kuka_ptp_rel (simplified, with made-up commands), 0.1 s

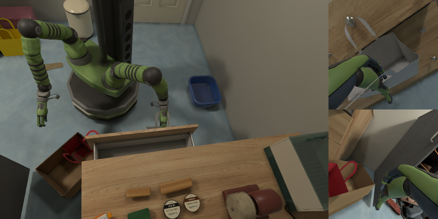R joints -37 49 -20 126 -4 -44 -9, 595 28 429, 35 12 -93, 77 52 36, 32, tips 15 17 147, 23 64 144, 6 64 144. L joints 63 26 -46 138 -59 -77 16, 121 691 423, 28 27 -92, -65 -65 -39, 45, tips 15 -11 146, 23 -71 144, 6 -72 144. Torso joints 38. Camera 718 833 1783, -47 -14 -87, -56 81 17

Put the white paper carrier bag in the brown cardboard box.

R: GRIP(31.8)
L: GRIP(45.2)
